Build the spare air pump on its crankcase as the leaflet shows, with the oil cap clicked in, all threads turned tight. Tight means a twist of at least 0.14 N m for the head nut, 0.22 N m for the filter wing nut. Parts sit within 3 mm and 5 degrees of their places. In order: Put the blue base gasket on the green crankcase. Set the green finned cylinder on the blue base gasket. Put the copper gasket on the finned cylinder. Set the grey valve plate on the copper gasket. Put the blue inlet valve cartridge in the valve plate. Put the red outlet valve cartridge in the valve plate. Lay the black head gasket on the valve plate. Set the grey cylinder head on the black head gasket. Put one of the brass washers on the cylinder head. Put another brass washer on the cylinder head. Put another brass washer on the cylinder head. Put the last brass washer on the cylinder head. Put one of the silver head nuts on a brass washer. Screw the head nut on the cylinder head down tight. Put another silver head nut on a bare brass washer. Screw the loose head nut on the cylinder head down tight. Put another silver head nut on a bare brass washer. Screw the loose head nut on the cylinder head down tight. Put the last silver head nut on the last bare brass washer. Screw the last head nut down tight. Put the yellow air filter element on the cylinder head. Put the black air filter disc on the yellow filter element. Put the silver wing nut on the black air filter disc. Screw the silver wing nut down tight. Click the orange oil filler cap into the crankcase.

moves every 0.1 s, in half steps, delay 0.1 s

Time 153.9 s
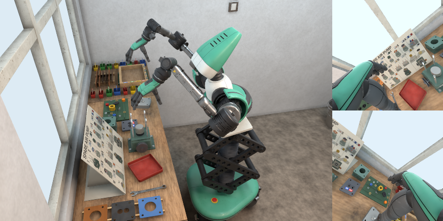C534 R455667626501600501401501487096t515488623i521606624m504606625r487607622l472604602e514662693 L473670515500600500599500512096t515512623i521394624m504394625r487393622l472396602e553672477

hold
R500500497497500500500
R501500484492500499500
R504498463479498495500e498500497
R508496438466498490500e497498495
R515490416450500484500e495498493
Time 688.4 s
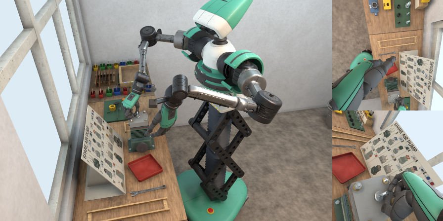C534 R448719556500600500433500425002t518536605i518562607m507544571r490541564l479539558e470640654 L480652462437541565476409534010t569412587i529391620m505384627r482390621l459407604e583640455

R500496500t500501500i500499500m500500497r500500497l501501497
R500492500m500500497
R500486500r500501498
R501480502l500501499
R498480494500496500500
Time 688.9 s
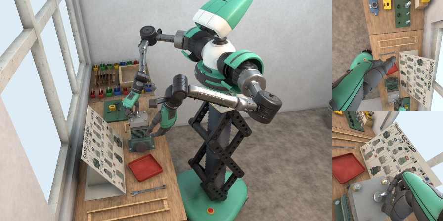C534 R448716556500600500433500425001t518536605i518562607m507544568r490541561l479540555e470640655 L480652462437541565476409534010t569412587i529391620m505384627r482390621l459407604e583640455

R496484481500486500500
R494488467500476500500
R494492460502470499500
R495496462502466499500
R497498471500464500500e493490476
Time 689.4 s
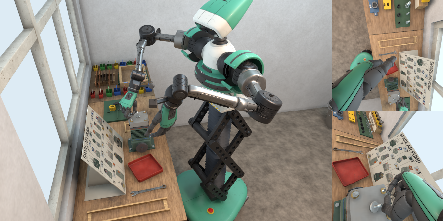C534 R446713549500600500448501414001t518536605i518562607m507544568r490541560l479541554e469637651 L480652462437541565476409534010t569412587i529391620m505384627r482390621l459407604e583640455

R499498484498462501500
R499498496498462501500
R500502500500462500500i500499500
R499500498500462500500t500502499i500498499m500500499r500500499
R500500500500460500500t500501500i500499500
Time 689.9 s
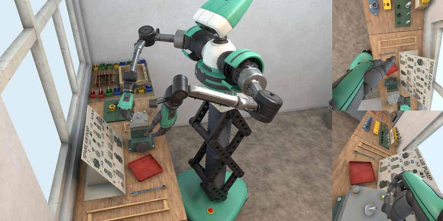C534 R446713546500600500480500402001t518536605i518562607m507544568r490541560l479541554e468637647 L480652462437541565476409534010t569412587i529391620m505384627r482390621l459407604e583639455

R500502500500460500500
R500500500500462500500
R502500499499462498500m500500501r500500501
R500500500499460498500
R500502500500460500500
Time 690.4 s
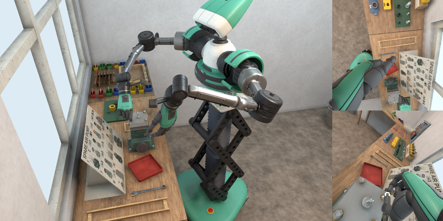C534 R446713546501600500516500401001t518537606i518561607m507544567r490541560l479541554e467644645 L480652462437541565476409534010t569412587i529391620m505384627r482390621l459407604e583639455

R502502499498462501500
R502502499500462500500
R500500500500464500500e495506472
R500500500500470500500
R500500500500480500500
